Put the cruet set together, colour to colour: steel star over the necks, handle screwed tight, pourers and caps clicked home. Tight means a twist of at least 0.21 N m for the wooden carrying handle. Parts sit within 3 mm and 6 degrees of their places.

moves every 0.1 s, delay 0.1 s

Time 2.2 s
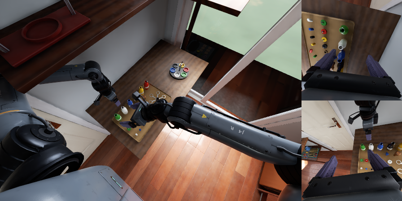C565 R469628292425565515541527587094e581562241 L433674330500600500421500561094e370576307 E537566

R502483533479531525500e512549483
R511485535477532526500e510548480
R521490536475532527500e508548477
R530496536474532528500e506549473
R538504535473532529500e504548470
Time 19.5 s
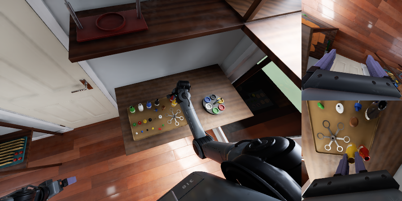C565 R550700340499600500445500584021e565649252 L384674207500600500414500448094e383576140 E469566

R555497504500510499500
R554497507500510499500
R554497509500511500500
R554497510500511500500
R554496511500511499500
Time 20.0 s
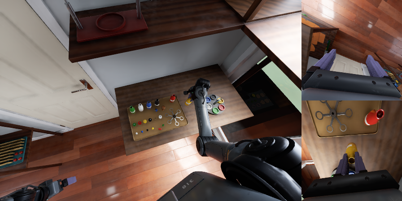C565 R580699342499600500463500593021e569649253 L384674207500600500414500449094e383576140 E469566

R554496512500512499500
R554496512500512500500
R554496512500511500500
R554496512500510499500
R554495512500510499500
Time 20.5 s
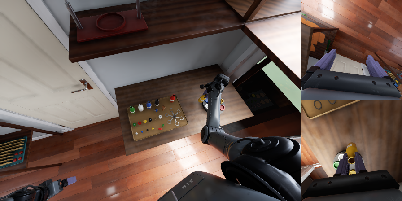C565 R610697349499600500484500599021e576646265 L384674207500600500414500449094e383576140 E469566

R554494511501510499500
R554494508501510500500
R554495505500509500500
R554496500500508499500
R550499495500508499500
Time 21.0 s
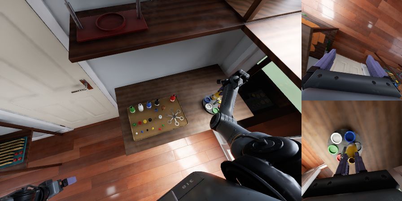C565 R640694353499600500502500600021e588637279 L384674207500600500414500449094e383576140 E469566

R537506492500507500500
R524510493500505500500
R511511495500503499500
R503508498
R500505500
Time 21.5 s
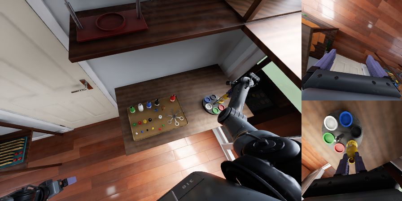C565 R655698350500600500512500599021e596631283 L384674207500600500414500449094e383576140 E469566

R500503501
hold
hold
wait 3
R500501500
R501503500
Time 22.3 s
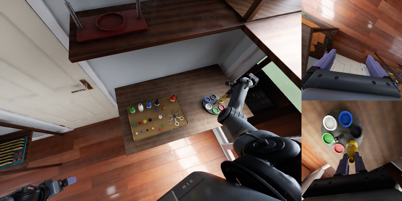C565 R655699350500600500512500599021e596631283 L384674207500600500414500449094e383576140 E469566

R501504500
R500504500
R500505500
R500505500
R500505500
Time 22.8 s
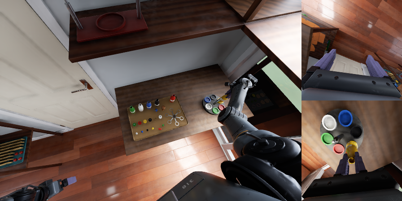C565 R655702350500600500512500599021e596630284 L384674207500600500414500449094e383576140 E469566

R500505501
R500505501
R500505500
hold
hold
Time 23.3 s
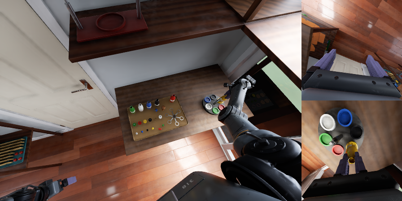C565 R655705350500600500512500599021e597630285 L384674207500600500414500449094e383576140 E469566

R500502499500500500512
hold
hold
hold
hold
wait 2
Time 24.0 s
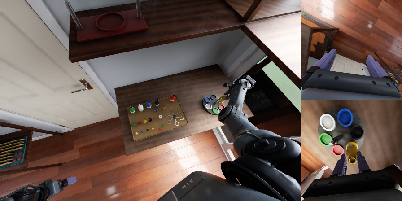C565 R655705350500600500512500599033e597630285 L384674207500600500414500448094e383576140 E469566

hold
R500494500
R499488501
R493481502500498500500
R485476503500496500511
R471477504500495500500
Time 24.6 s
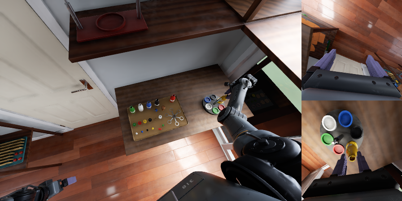C565 R654700350500600500511500599033e595631283 L384674207500600500414500449094e383576140 E469566

R458482505500494500500
R450489504500493501500
R448493502499493501500
R447497501499493500500
R447499500500492500500
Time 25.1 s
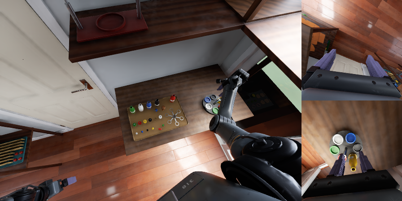C565 R632691352500600500499500600044e586639275 L384674207500600500414500449094e383576140 E469566

R447501500500492501500
R448501501500492501500
R448501501500491500500
R448502501500491500500
R448503501500491501500
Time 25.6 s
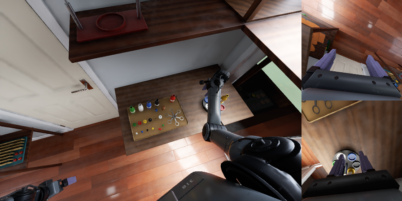C565 R603691353501600500483500599044e577645267 L384674207500600500414500449094e383576140 E469566

R448503501500491501500
R448503501500492500500
R448503501500492500500
R448504501500492501500
R448505501500493501500
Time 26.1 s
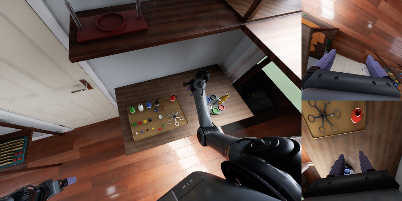C565 R574693353501600500467500594044e570646265 L384674207500600500414500449094e383576140 E469566

R450507500500494500500
R454510500500494500500
R466513500500494500500
R478514501500495501500
R490513500
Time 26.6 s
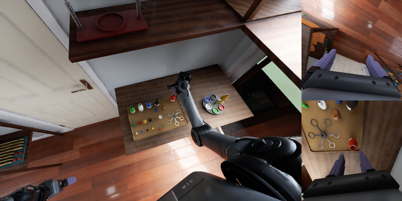C565 R549698354501600500456500590044e563646266 L384674207500600500414500449094e383576140 E469566

R498509500
R501505500
R500503500
hold
hold
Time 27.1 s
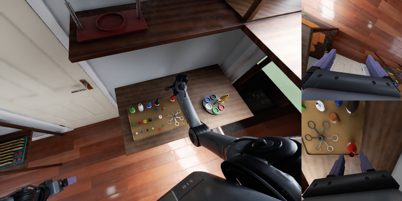C565 R546702354500600500454500589044e560646266 L384674207500600500414500449094e383576140 E469566

hold
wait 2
R500504500
R500508501
R500513501
R500517500
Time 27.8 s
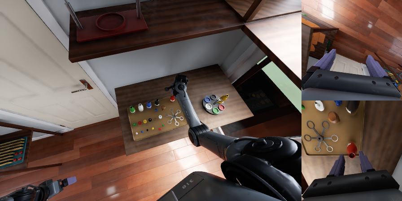C565 R546704354500600500454500589044e560646266 L384674207500600500414500449094e383576140 E469566

R500515500
R500510500
hold
hold
R500500500500500500460
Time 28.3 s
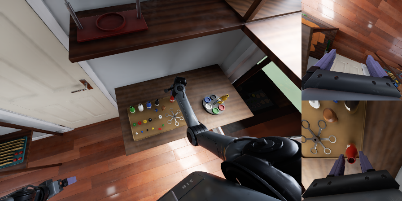C565 R546710354500600500454500589044e558646266 L384674207500600500414500449094e383576140 E469566

R500500500500500500460
R500500500500500500460
hold
hold
R500500500500500500471
hold
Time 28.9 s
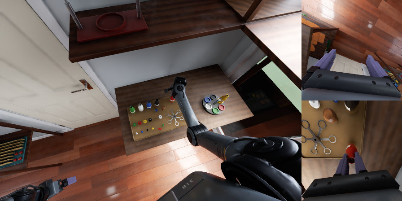C565 R546710354500600500454500589021e558646266 L384674207500600500414500449094e383576140 E469566

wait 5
R500494500
R502488499500501500500
R508483497500503499500
R516480493500505499500
R530482487500506500500
